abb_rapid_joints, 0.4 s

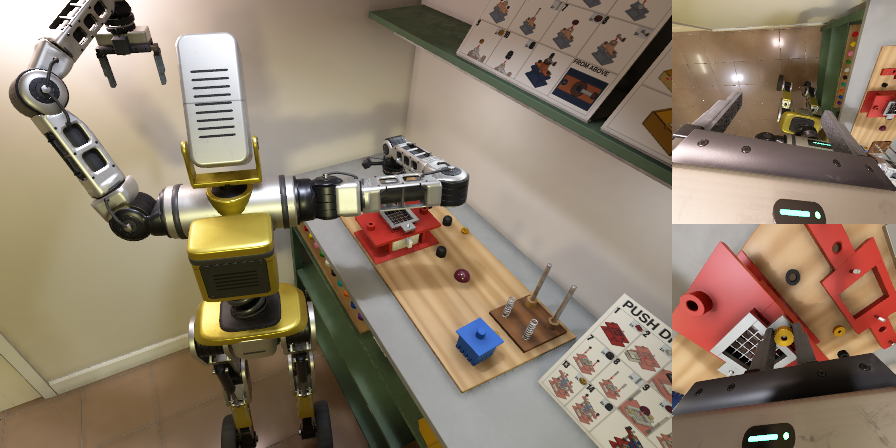R joints 66 99 -75 114 90 -80 -62, 305 -464 128, 0 0 -100, 97 -23 0, 24. L joints 168 25 -135 71 151 -115 31, 343 212 567, 0 0 -100, 0 -100 0, 110. Torso joints 476. Base. Camera -737 -117 987, 74 -12 -66, -16 -99 0
T_ROB_R: MoveAbsJ [65.8,99.4,-75.2,114.1,89.7,-79.9,-61.6], vmax, fine, tool0;
T_ROB_R: g_MoveTo 24.5;
T_ROB_L: MoveAbsJ [167.8,24.9,-134.8,70.7,151.0,-115.4,31.3], vmax, fine, tool0;
T_ROB_L: g_MoveTo 110.0;
Set_torso [476.1];
Set_base [0.0,0.0,0.0];

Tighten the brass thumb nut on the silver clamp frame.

T_ROB_R: MoveAbsJ [69.0,99.6,-78.3,114.1,89.7,-80.0,-6.8], vmax, fine, tool0;
T_ROB_R: g_MoveTo 0.0;
